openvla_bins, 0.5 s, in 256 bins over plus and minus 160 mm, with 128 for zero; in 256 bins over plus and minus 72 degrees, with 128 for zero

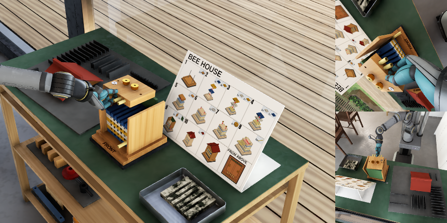R -164 -59 1566, 67 -41 62, -4 82 58, 0, tips 12 37 103, 13 49 105, 6 38 53. Base. Camera 1131, 1 -80 -60

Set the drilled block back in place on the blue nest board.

127 146 141 135 140 127 1 128 128 128 128 128 128 128 128 128 128 128 128
